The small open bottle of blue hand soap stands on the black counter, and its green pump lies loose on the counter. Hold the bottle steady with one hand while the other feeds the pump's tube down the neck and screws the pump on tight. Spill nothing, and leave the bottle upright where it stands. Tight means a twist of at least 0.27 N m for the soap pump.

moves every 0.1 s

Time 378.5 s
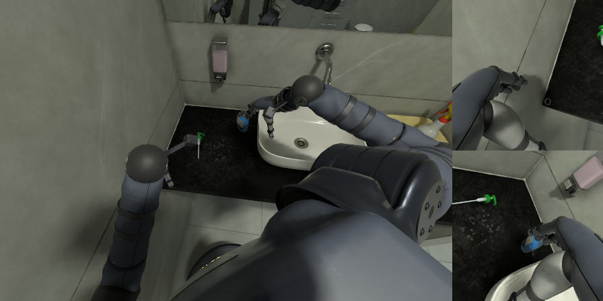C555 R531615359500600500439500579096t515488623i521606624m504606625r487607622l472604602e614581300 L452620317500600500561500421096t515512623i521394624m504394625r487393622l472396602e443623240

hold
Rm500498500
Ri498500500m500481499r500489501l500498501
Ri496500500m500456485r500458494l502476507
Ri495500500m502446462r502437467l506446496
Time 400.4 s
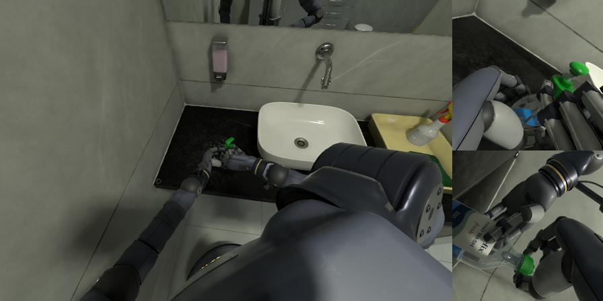C555 R504642353464512592407501463014t515526624i515565625m507545563r490543556l478541551e603607272 L502658355584537540543500410039t516482625i521429626m504428625r487429621l473429609e442621243

R500505500
R500504500
R500503501
R500503501
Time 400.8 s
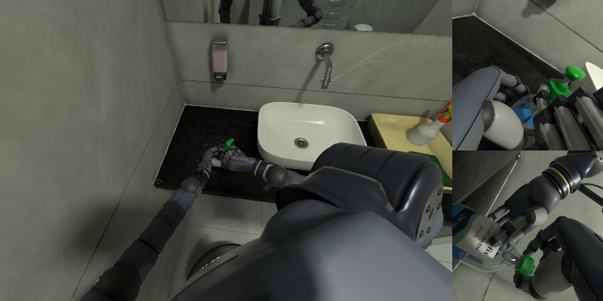C555 R504644353464512592407501463014t515526624i515565625m507545563r490543556l478541551e602608272 L502658355584537540543500410039t516482625i521429626m504428625r487428621l473429609e442621243

hold
hold
R499502500500508500500
R497502500500516500500
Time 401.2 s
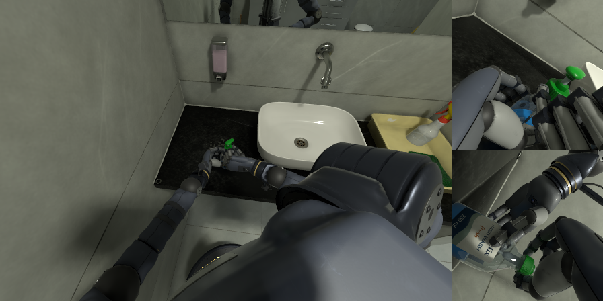C555 R504644353468511594405501467014t514526624i515565625m507545563r490543556l478541551e600610269 L502658355584537540543500410039t516482625i521429626m504428625r487429621l473429609e442621243

R497502499500519500500
R497501500500518499500
R498502501499511499500
R500502501499504500500
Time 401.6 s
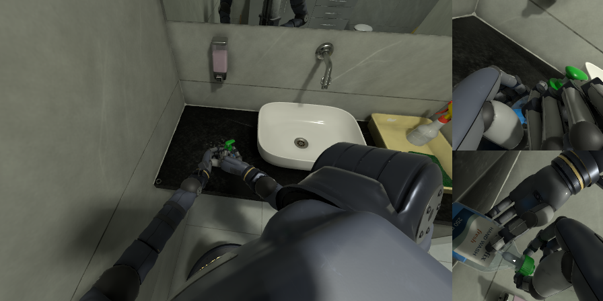C555 R504644353490511599401501490014t514526624i515565625m507545563r490543556l478541551e585619251 L502658355584537540543500410039t516482625i521429626m504428625r487428621l473429609e443621243

hold
hold
R500502500t502517496i502485496
R501502499t501506499i501495499
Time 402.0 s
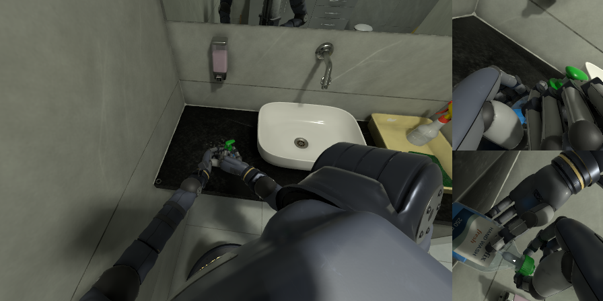C555 R504644353490511599400500490014t514526624i515565625m507545563r490543556l478541551e584619251 L502658355584537540543500410039t516482625i521429626m504428625r487428621l473429609e442621243

Rt500499500i500501500
R501501498t500498500i500502500
R501497490t500497500i500502500
R502492482498500500500t500496500i500503500
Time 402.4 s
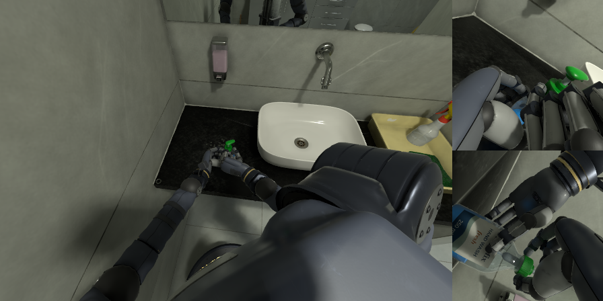C555 R504644351491512599400501490018t514523624i515568625m507545563r490543556l478541551e584618248 L502658355584537540543500410039t516482625i521429626m504428625r487429621l473429609e442621243

R502489484492500500500t500491500i500510500m500499505r500498503l500499501
R501488491485500500500t501492500i500510500m500498507r500497504l500498505
R500489497482500500500m500499507r500498506l500499504e516494515
R500490500482500500500m499500506l500499503e514496520
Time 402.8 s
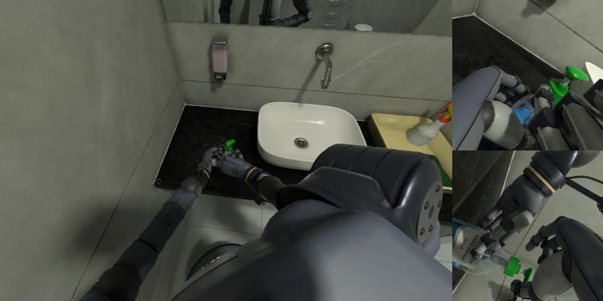C555 R505640346491530595400499491031t515515624i515578625m507543570r490540561l478540555e590614249 L502658355584537540543500410039t516482625i521429626m504428625r487428621l473429609e442621243

R500490501482499500500e514496525
R500489501482499501500m500501503r500500502l501500502e513496529
R500490501481500501500r500500502
R500491501481500500500r500500502
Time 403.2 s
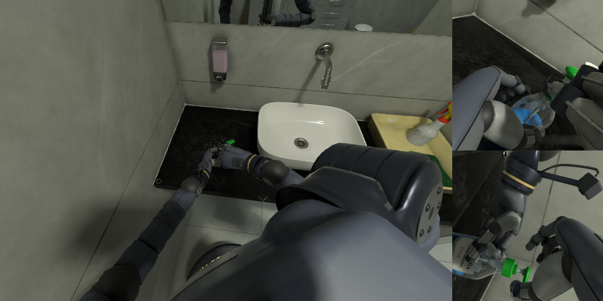C555 R504636346489555583401495490032t515514624i515579625m506544574r490540564l479540557e596613261 L502658355584537540543500410039t516482625i521429626m504428625r487428621l473429609e442621243

R500490502482500500500r500500502l500500502
R500490502482500500500
R500491502482499500500
R500491502482499500500
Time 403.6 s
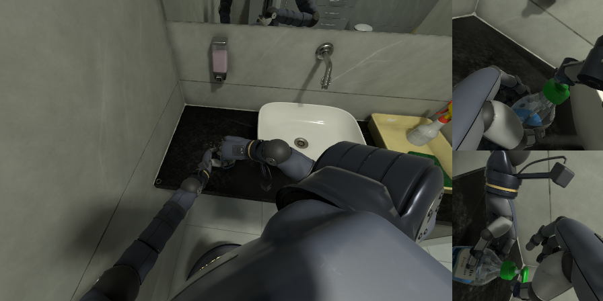C555 R505633345489575565401493491033t515514624i515579625m506544574r490540566l479540559e599611276 L502658355584537540543500410039t516482625i521429626m504428625r487428621l473429609e442621243

R501492504482500500500
R501493505481500500500
R502493508481500501500
R504494511482500501500
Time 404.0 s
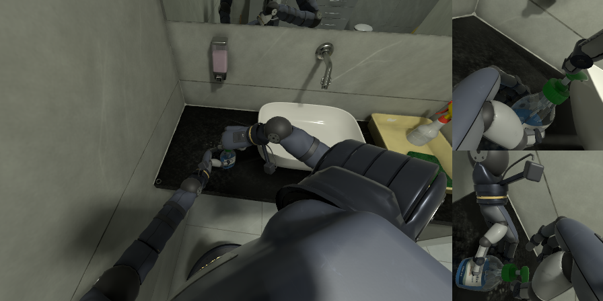C555 R505630347488590542401490493033t515514624i515579625m506544574r490540566l479540559e600606291 L502658355584537540543500410039t516482625i521429626m504428625r487428621l473429609e442621243

R506496514482499500500e498490528
R507497516482499500500
R507498519482500500500
R508499521482500500500
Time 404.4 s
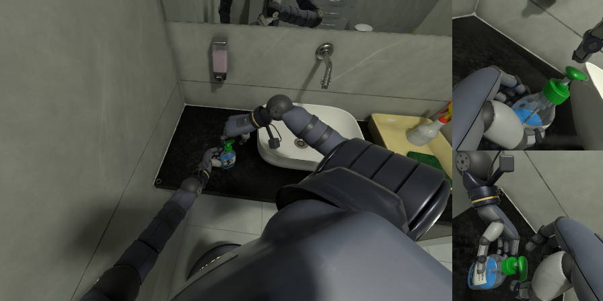C555 R508629352488598516401489495033t515514624i515579625m506544574r490540566l479540559e599602303 L502658355584537540543500410039t516482625i521429626m504428625r487428621l473429609e442621243

R509499522481500500500
R509501521482499501500
R507512517486500501500
R505522511491500500500
